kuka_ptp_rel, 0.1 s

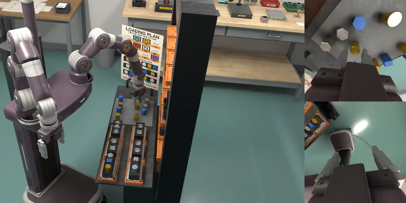R joints 26 -8 21 130 1 37 -26, 274 -290 360, 0 1 -100, -1 -100 -1, 94. L joints 64 47 56 56 -1 21 -89, 228 543 50, -1 0 -100, -43 -90 0, 40. Torso joints 731. Base. Camera 1048 -1012 1399, -33 72 -60, 88 46 7

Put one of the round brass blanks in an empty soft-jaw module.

R: PTP_REL {A1 0.05, A2 0.02, A3 0.01, A4 -0.01, A5 0.02, A6 -0.01, A7 -0.07}
L: PTP_REL {A1 -0.05, A2 1.87, A3 -0.37, A4 -1.07, A5 -0.03, A6 -0.44, A7 0.08}
